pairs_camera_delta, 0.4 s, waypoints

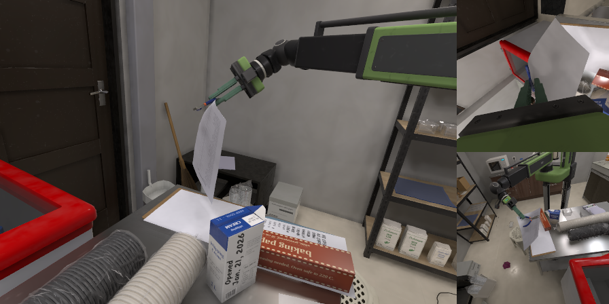R -41 -155 742, -82 57 -5, 57 82 10, 11. Camera 1263, 8 -93 -35

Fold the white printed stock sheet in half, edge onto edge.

position x=+1 y=-18 z=-7 rotation rx=+0.1 ry=+0.2 rz=-0.5 grip=-11
